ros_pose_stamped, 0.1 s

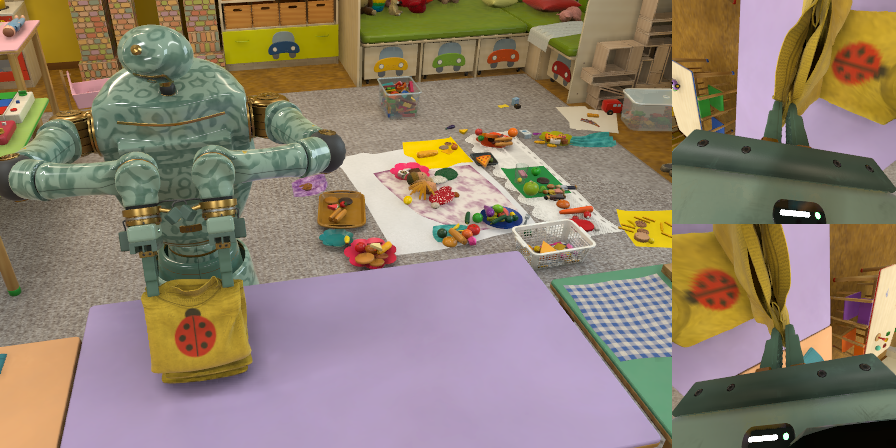R 676 -47 965, 50 1 -87, 87 0 50, 6. L 680 89 965, 50 0 -87, -87 -1 -50, 7. Base. Camera 1599 106 1683, -82 17 -55, 21 98 -1
right_pose: {position: {x: 0.6763, y: -0.0470, z: 0.9655}, orientation: {x: 0.682, y: 0.684, z: 0.185, w: 0.181}}
right_gripper: {position: 0.0063}
left_pose: {position: {x: 0.6798, y: 0.0888, z: 0.9653}, orientation: {x: -0.685, y: 0.680, z: -0.185, w: 0.182}}
left_gripper: {position: 0.0071}
base: {forward: 0.0000, left: 0.0000, turn_left: 0.000}

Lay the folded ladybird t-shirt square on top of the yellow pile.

right_pose: {position: {x: 0.6540, y: -0.0476, z: 0.9593}, orientation: {x: 0.678, y: 0.681, z: 0.198, w: 0.194}}
right_gripper: {position: 0.0004}
left_pose: {position: {x: 0.6583, y: 0.0890, z: 0.9600}, orientation: {x: -0.682, y: 0.677, z: -0.199, w: 0.195}}
left_gripper: {position: 0.0060}
base: {forward: -0.0001, left: -0.0001, turn_left: 0.000}
